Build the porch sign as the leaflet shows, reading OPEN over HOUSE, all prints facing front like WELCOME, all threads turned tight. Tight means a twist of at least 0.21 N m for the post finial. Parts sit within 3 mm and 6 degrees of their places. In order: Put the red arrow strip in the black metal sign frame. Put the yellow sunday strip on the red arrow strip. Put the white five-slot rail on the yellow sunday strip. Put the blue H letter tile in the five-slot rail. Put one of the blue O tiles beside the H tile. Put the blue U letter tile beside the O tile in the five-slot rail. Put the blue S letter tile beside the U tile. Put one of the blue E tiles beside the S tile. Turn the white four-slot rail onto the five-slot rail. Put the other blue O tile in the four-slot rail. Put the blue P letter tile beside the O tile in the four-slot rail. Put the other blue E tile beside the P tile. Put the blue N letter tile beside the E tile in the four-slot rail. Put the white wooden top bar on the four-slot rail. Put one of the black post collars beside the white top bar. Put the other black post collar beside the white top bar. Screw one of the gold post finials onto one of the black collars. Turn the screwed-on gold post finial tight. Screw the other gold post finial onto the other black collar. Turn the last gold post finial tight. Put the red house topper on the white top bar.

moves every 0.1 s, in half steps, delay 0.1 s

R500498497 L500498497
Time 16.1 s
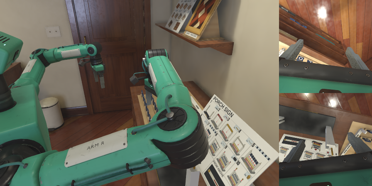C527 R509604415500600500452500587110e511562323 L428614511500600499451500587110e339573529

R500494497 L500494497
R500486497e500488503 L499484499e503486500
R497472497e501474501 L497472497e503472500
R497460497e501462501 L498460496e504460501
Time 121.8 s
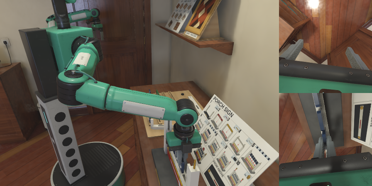C527 R527638375500600499599500511007e438562389 L401573672500600499433500574110e310533672

R497506500
hold
hold
hold
R497498500500500500515
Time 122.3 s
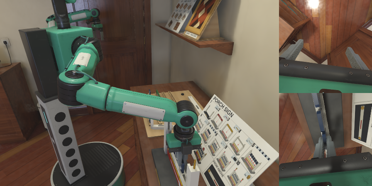C527 R527639375500600499599500511007e438563389 L401573672500600499433500574110e310533672

hold
hold
hold
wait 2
R499482499
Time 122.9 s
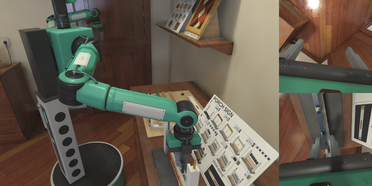C527 R527639375500600499599500511022e438563389 L401573672500600499433500574110e310533672

R497464500e496492499
R499458507e496492499
R505460518e497494500
R512456536
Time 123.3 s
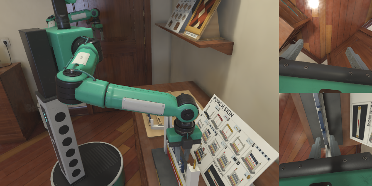C527 R528633376500600499599500511022e437561389 L401573672500600499433500574110e310533672

R520452555500500500506
R526446571
R532442583497498500500e528486502
R535446588496498499500e535490503
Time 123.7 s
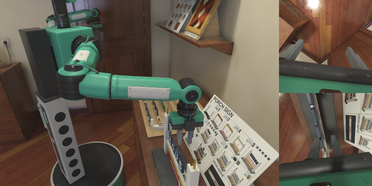C527 R532622388500600499599500511028e440558389 L401573672500600499433500574110e310532672

R535452591e543490505
R531466595497500500500e545492507
R527482600497500500500e550498509
R517502604496500499500
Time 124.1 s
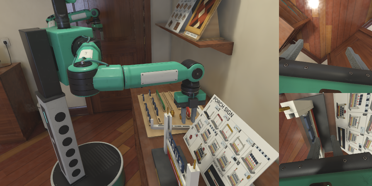C527 R540614408500600496599500512028e448556390 L401573672500600499433500574110e310533672

R507520603496500499500
R494534599496500499500
R487542598496500499500e540500510
R481544595496500499500e544508512
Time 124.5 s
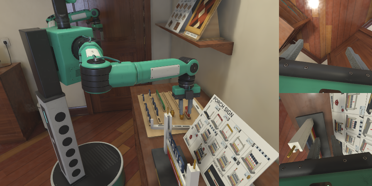C527 R541619430501600492599500512028e457555392 L401573672500600499433500574110e309533672

R478544595496500499500
R476544595496500499500
R473542595494500500500
R473540595
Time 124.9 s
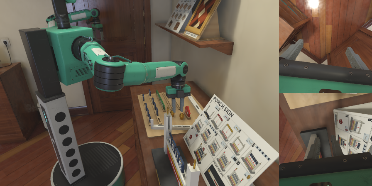C527 R537629450502599488599499511028e467555395 L401573672500600499433500574110e309533672

R473538598496500499500e573506533
R473536598496500499500e577510540
R473532598496500499500e582508550
R471530597494500500500e584508560
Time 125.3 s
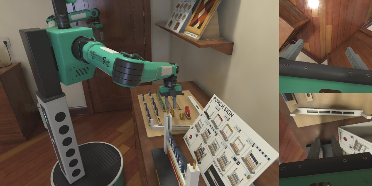C527 R532637471502599484599499511028e482556403 L401573672500600499433500574110e309533672

R471528600
R473526601497500500500
R472526603496500499500
R472524603496500499500
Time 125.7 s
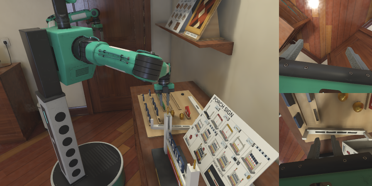C527 R526644493503598481599500511028e500558417 L401573672500600499433500574110e309533672

R473522601497500500500
R474518603497500500500e571516606
R474518603497500500500e565512611
R476516604497500500500
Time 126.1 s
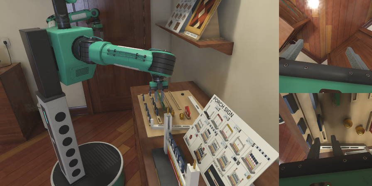C527 R521649515503597477599500511028e516562437 L401573672500600499433500574110e309533672

R474516603497500500500
R474514603
R477512597
R481510581
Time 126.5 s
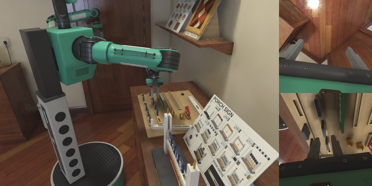C527 R515652537503597476599500511028e526566461 L401573673500600499433500574110e309533671

R486510561
R492512537
R496516516
hold
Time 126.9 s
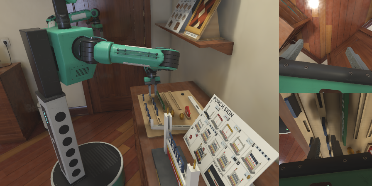C527 R513655549503597476599500511028e528569476 L401574673500600499433501574110e309533671

R499504499
hold
hold
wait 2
R500498497
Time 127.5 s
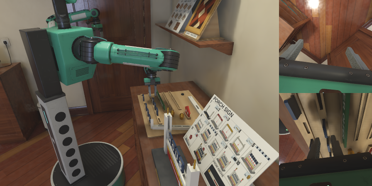C527 R513656549503597476599500511028e528570477 L401573673500600499433501574110e309533671

hold
R500498497
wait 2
R500516497
R500532497
R500540497e499514516
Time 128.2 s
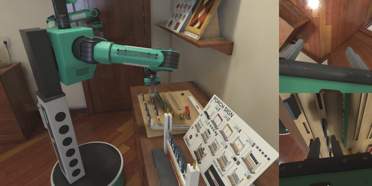C527 R513657548503597476599500511028e528570477 L401573673500600499433501574110e309533671

R500538500
R499532499
R499520499
R500508497
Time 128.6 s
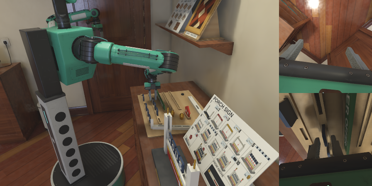C527 R513666549503597476599500511028e528574479 L401574673500600499433501574110e309533671

hold
hold
R499498499500500500472
hold
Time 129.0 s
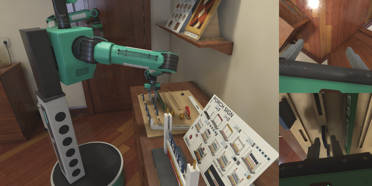C527 R513667548503597476599500511028e528574479 L401573673500600499433501574110e309533671

hold
hold
hold
hold
R499482499
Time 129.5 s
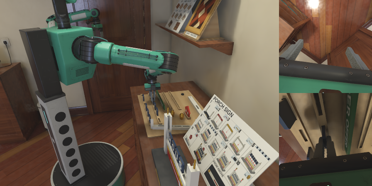C527 R513667548503597476599500511007e528574479 L401573673500600499433501574110e309533671

R500462497
R501442493
R502430483
R507426460
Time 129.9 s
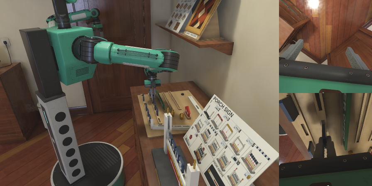C527 R513658548503597476599500511007e528571477 L401573673500600499433501574110e309533671

R512428435
R516438416
R519450405
R521458399e465470398
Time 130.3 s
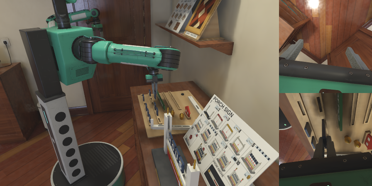C527 R516644534503597476599500511007e526564461 L401573673500600499433501574110e309533671

R523464398
R524468396
R523470395499500499500
R521474393
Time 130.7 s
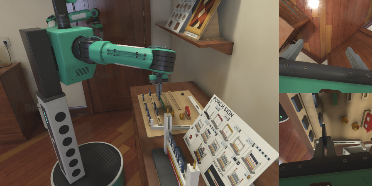C527 R522637512503597476599500511007e517559438 L401573673500600499433501574110e309533671

R521476393
R521476393
R520476395
R518478393
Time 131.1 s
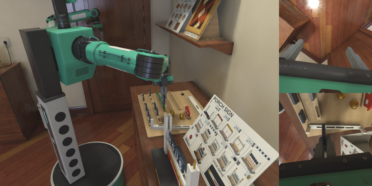C527 R526632489503597476599500511007e501557418 L401573672500600499433501574110e309533671

R517478392e416500437
R517478392e415504444
R516478393e420504451
R516478393e422500457
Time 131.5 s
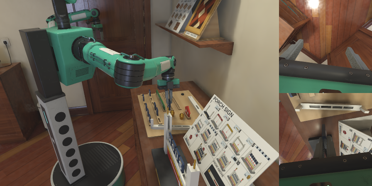C527 R530627467503597476599500511007e483557403 L401573672500600499433500574110e309533672

R514478392e424502464
R511478392e428500468
R510478394e431498473
R509478392e436500478
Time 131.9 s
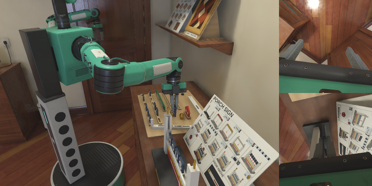C527 R534623444503597476599500511007e467557395 L401573672500600499433500574110e309533672

R507476391e440498482
R504478391e447496486
R503478392e454496490
R501480391e456498491
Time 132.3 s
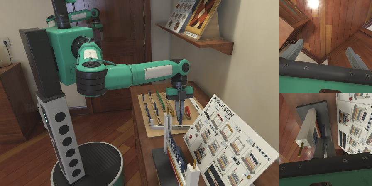C527 R535619421503597476599500511007e453557391 L401573672500600499433500574110e309533672

R499480391e460498493
R496482391e464496494
R493482391e469496495
R490486391e470498497
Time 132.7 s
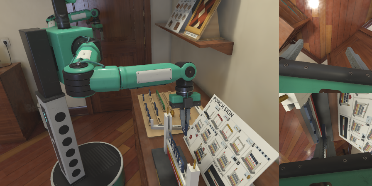C527 R535615398503597476599500511007e445556389 L401573672500600499433500574110e309533672

R486492390e473500496
R483504393e479498496
R479516397e479506499
R478532416
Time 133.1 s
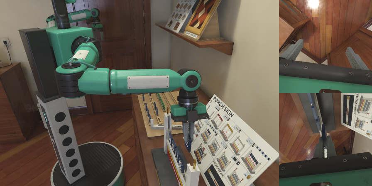C527 R532615375503597476599500511007e439556389 L401573672500600499433500574110e309533672

R481550435
R486564459e500520500
R491570478e499526501
R494560492e501522501
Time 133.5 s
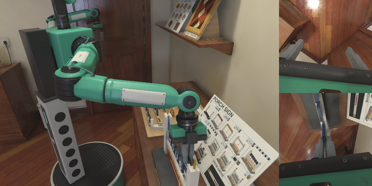C527 R529626363503597476599500511007e437559389 L401573672500600499433500574110e310533672

R496542499
R497522500
hold
hold
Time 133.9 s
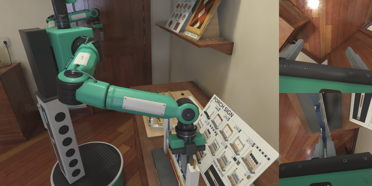C527 R529634362503597475599500511007e438562389 L401573672500600499433500574110e310533672

hold
hold
hold
R496498502
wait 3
R497500500
R496504499
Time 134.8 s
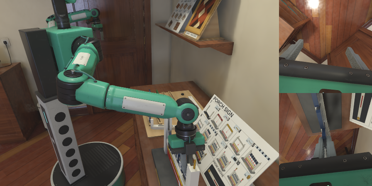C527 R529634362503597475599500511007e438562389 L401573672500600499433500574110e310533672

R497508500
R497508500
R497508500
R497510500
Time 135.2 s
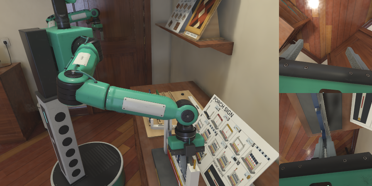C527 R529636362503597475599500511007e438562389 L401573672500600499433500574110e310533672

R497510500
R497510500
R497506500
hold
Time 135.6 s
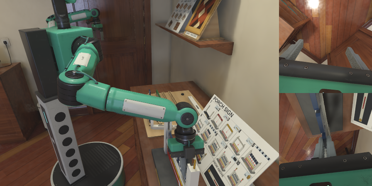C527 R529639362503597475599500511007e438563389 L401573672500600499433500574110e310533672

hold
hold
R497498500500500500515
hold
hold
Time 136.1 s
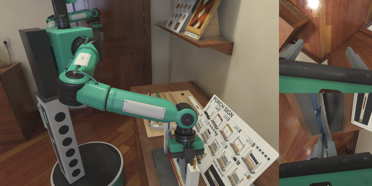C527 R529639362503597475599500511021e438563389 L401573672500600499433500574110e310533672

hold
hold
R499498499
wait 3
R497480500e492502500
R499464501
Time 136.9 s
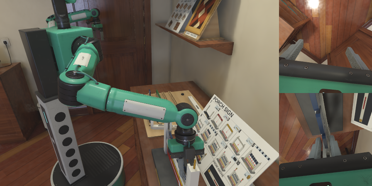C527 R529639362503597475599500511022e438563389 L401573672500600499433500574110e310533672

R497462509
R496468521500498500500
R500470544501494499500
R503470569503488500522e493490499
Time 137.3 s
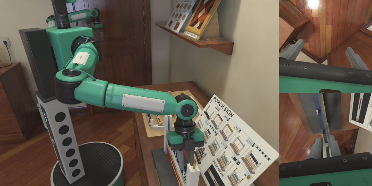C527 R529632366503597475599500512022e437561389 L401573672500600499433500574110e310533672

R511472590504480501500e503496500
R520476604504472501500e513500501
R528484604506466503500e521496501
R534494598509462503500e538500503
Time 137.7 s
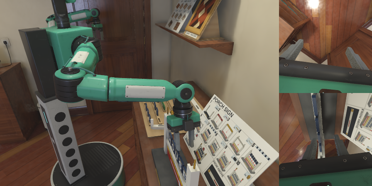C527 R532626385506597479596500528044e437560389 L401573672500600499433500574110e310532672

R538506591509462503500e543504505
R539516584509462503500e551506507
R535530577506462503500e553506509
R530536573506462503500e547506509
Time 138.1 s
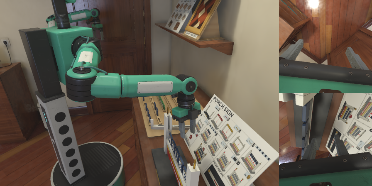C527 R540629404509599486584500554044e445560389 L401573672500600499433500574110e310533672

R523540572506462506500e548504510
R516540573506462506500e546502510
R509540575504462504500e544502512
R505540576504462504500e541502512
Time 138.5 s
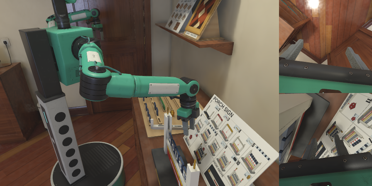C527 R545638420508599492566501575044e455561392 L401574672500600499433500574110e309533672

R499538579506462506500e543498513
R495538581506462506500e546502516
R492536586503462506500e553500520
R490536592503462506500e556500523
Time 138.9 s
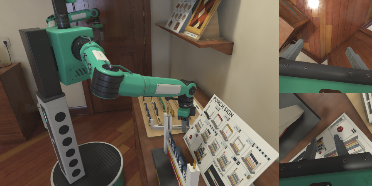C527 R545646437506600497543500590044e465561395 L401573672500600499433500574110e309533672

R484534598503464506500
R481532601503466506500
R480534602503472506500
R480530600502478504500
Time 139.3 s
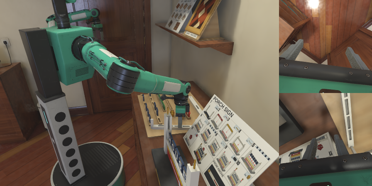C527 R543654458502600499518500598044e478560400 L401573672500600499433500574110e309533672

R480526585500488503500
R485520565
R488518539
R493518516
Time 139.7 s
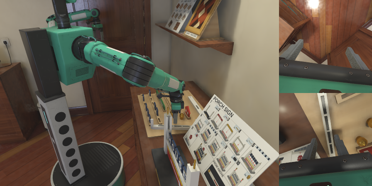C527 R539660474500600499510501599044e491558409 L401573673500600499433500574110e309533672

R496512504
R499504501
hold
hold
R500510500
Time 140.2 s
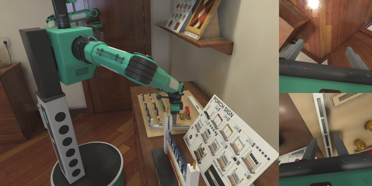C527 R539662476500600500511500599044e494558411 L401573672500600499433500574110e309533672

R500524500
R499536499
R499540499
R499534499
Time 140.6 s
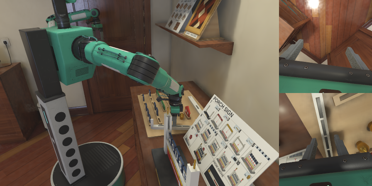C527 R539667476500600500511500599044e496558413 L401573672500600499433500574110e309533672

R497526500
R497520500
R497514500
R500506500
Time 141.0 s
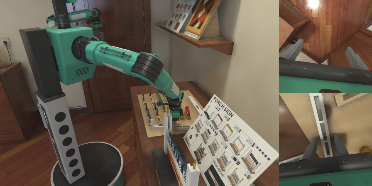C527 R539674476500600500511500599044e500559417 L401573672500600499433500574110e309533672

hold
hold
R497498500500500500460
R497498500500500500460
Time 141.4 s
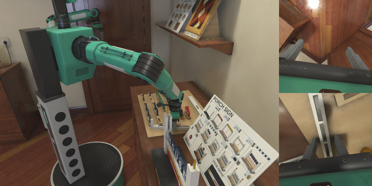C527 R539675476500600500511500599044e500559417 L401573672500600499433500574110e309533672

R497498500500500500460
R499498499501500499478
hold
hold
